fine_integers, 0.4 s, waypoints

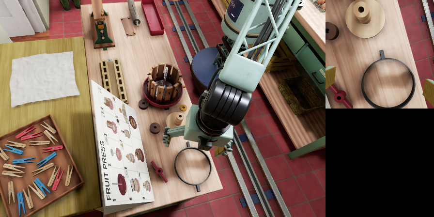R 650 750 97, -1 -2 -100, -91 42 0, 170. Camera 889 944 816, -21 -45 -87, -96 25 11
64957,75036,9671,16868,-26292,175,16975

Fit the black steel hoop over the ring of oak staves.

63830,79458,4671,17360,-26224,15,16976
